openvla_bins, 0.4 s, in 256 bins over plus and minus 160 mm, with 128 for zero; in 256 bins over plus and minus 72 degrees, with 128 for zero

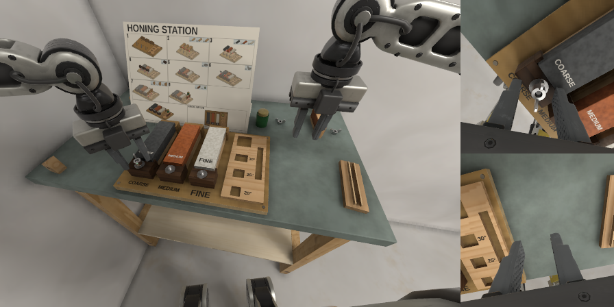R 170 -48 378, 0 67 75, 98 13 -12, 32. L -225 14 399, 1 67 75, 84 -41 36, 38. Base. Head -5 48. Camera 382, 0 -67 -75

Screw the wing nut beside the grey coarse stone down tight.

128 128 128 128 128 128 75 127 138 111 128 122 122 88 128 128 128 128 128
